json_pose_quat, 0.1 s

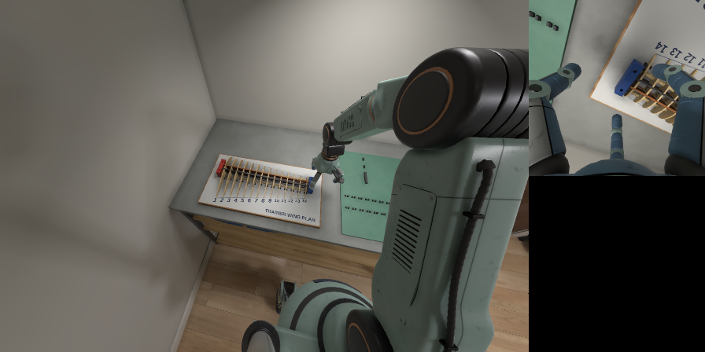R 476 72 104, 0 -6 -100, 1 100 -6, 104, tips 0 -60 147, 51 30 147, -52 30 146. Base. Camera 38 224 737, 53 11 -84, 20 -98 0
{"arm": {"position": [0.476, 0.072, 0.104], "rotation": [0.002, -0.006, -1.000, 0.029], "gripper": 0.104, "thumb": [0.000, -0.060, 0.147], "index": [0.051, 0.030, 0.147], "middle": [-0.052, 0.030, 0.146]}, "base": [0.000, 0.000, 0.000]}

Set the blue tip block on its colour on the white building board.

{"arm": {"position": [0.450, 0.071, 0.138], "rotation": [0.004, -0.006, -1.000, 0.029], "index": [0.052, 0.030, 0.147]}}
